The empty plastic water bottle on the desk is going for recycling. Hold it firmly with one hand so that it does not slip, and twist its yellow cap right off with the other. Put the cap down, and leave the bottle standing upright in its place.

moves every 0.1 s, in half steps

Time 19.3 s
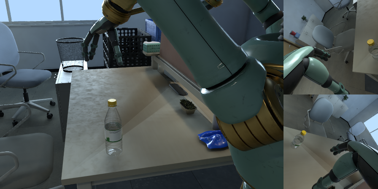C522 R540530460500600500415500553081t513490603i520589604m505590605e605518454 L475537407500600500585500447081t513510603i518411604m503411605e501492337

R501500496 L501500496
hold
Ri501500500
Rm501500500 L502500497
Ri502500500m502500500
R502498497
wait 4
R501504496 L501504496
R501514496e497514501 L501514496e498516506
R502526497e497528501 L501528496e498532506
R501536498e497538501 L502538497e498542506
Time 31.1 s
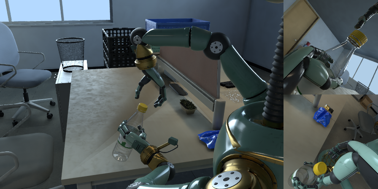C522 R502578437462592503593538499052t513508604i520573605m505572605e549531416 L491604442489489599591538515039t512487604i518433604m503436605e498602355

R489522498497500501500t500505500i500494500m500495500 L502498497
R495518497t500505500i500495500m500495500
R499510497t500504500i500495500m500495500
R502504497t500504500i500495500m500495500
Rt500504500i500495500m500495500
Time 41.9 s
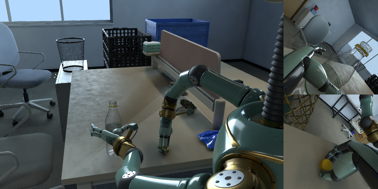C522 R521637458500600500462500407029t513517605i521559606m505558606e547559443 L472609453507496600599493492081t513531589i518390590m503389591e496597357

R507484497500498500500t500494500i500507500m500508500 L496486430
R508470498t500487500i500514500m500515500 L497482428
R511454495t500489500i499513500e509472497 L497478428
R515440491e513458492 L497474436
R523428487e517448485 L496474447
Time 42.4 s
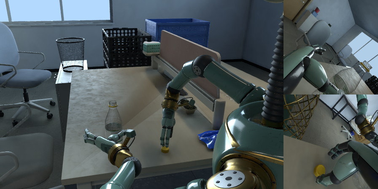C522 R524627457499600500463500407055t513505605i520573606m505573606e549551442 L471604436508496600599493492081t513531589i518390590m503389591e485594339

R533424483e520442480 L498480463
R543426483e525442476 L500488481
R546436480e525450476
R542450480e523462479 L501500498
R533466483
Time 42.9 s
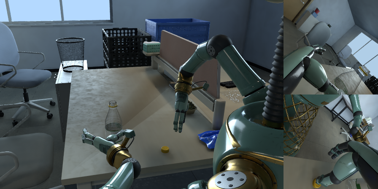C522 R535608453499600500463500407057t513504605i520574606m505574606e557534435 L471602431508495600599494492081t513531589i518390590m503389591e483593334

hold
R505496496
hold
hold
hold
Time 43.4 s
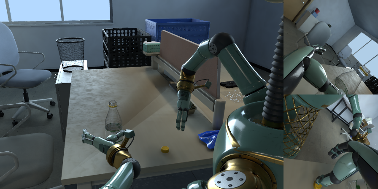C522 R536607452500600500463500407057t513504605i520574606m505574606e559533434 L471602431508495600599494492081t513531589i518390590m503389591e483593334

hold
R501500496
hold
hold
hold
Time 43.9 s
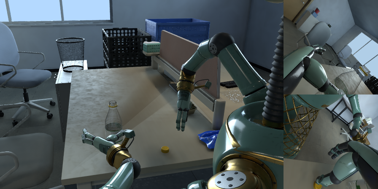C522 R536607452500600500463500407057t513504605i520574606m505574606e558533434 L471602431508495600599494492081t513531589i518390590m503389591e483593334

done
